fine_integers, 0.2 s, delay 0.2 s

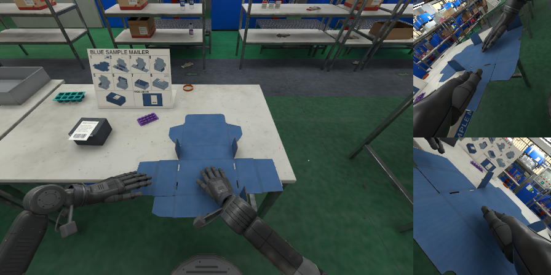R 363 -21 776, 19 6 -98, 92 33 20, 26, tips 56 104 74, 26 141 100, 4 149 106, -18 144 97, -40 123 85. L 320 277 816, 4 -17 -98, -64 75 -16, 30, tips 55 -104 74, 27 -144 97, 5 -153 102, -18 -145 98, -40 -124 84. Base. Head 0 46. Camera 82 1 1404, 68 0 -74, 0 -100 0
36257,-2132,77604,17346,24630,2414,2638,5603,10384,7435,2623,14121,9995,386,14923,10617,-1786,14441,9733,-3990,12294,8515,31967,27663,81579,10677,-29242,2707,2982,5514,-10375,7446,2661,-14376,9683,453,-15339,10205,-1755,-14455,9779,-4016,-12420,8388,0,0,0,13,8018

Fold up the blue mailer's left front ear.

35441,-2314,75345,17352,24627,2422,2941,5601,10394,7433,2647,14384,9646,486,15523,10017,-1776,14363,9802,-3994,12286,8524,23571,28145,78981,13523,-28607,3662,2928,5519,-10371,7448,2655,-14374,9687,453,-15340,10205,-1753,-14435,9796,-4017,-12441,8387,-10,-1,-1,25,8006
